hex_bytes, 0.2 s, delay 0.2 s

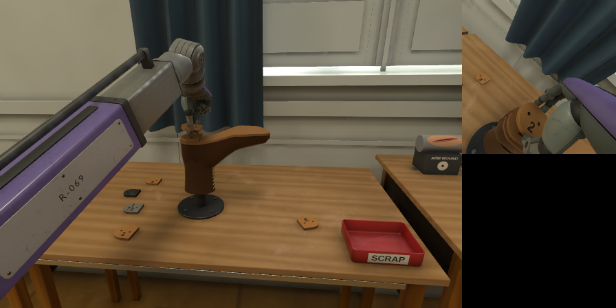R -115 239 866, -1 100 2, 5 -2 100, 50, tips 16 15 122, 23 82 123, 6 78 124, -8 28 64, -17 31 56. Camera 513, -1 36 93, 100 2 0

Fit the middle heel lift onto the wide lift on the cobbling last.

7FE7FF8378008008009DD800800800800800800800800800800800800800800800
